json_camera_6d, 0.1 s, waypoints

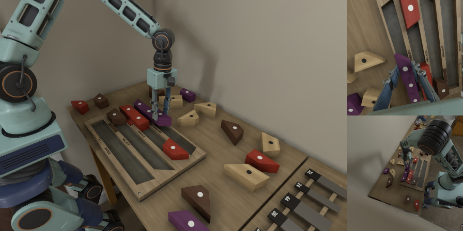R -52 -10 808, -7 85 52, -78 28 -56, 39. Base. Camera 537, -3 -82 -57
{"arm": {"position": [-0.052, -0.010, 0.808], "rotation": [0.623, 0.445, -0.643, -0.779, 0.278, -0.562], "gripper": 0.039}, "base": [0.000, 0.000, 0.000]}

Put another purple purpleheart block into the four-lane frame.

{"arm": {"position": [-0.054, -0.004, 0.815], "rotation": [0.632, 0.438, -0.639, -0.772, 0.287, -0.567], "gripper": 0.030}, "base": [0.001, 0.000, 0.000]}
